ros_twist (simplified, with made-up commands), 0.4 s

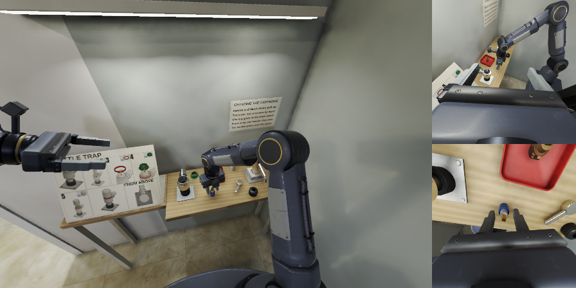R 488 -72 45, 0 0 -100, 29 -96 0, 40. L 398 237 425, 24 -87 -43, -94 -32 12, 110. Base. Camera 57 -14 684, 77 -14 -62, -17 -98 0

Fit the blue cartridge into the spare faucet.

right_twist: {linear: {x: 0.001, y: 0.001, z: 0.000}, angular: {x: 0.00, y: 0.00, z: 0.00}}
right_gripper: {position: 0.002}
left_twist: {linear: {x: 0.000, y: 0.000, z: 0.000}, angular: {x: 0.00, y: 0.00, z: 0.00}}
left_gripper: {position: 0.110}
cmd_vel: {linear: {x: 0.000, y: 0.000}, angular: {z: 0.000}}
